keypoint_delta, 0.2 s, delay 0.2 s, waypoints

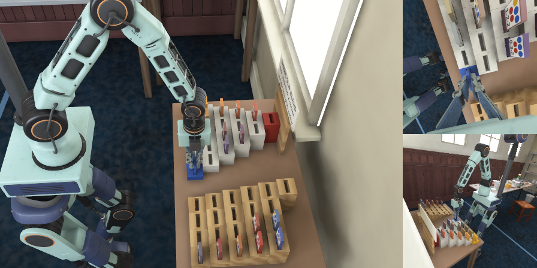R -17 1091 771, 0 100 0, 100 0 7, 8. Base. Camera 1153, 0 78 63, 100 0 0

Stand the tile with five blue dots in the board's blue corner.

R500499500482501499519501501 B500500500
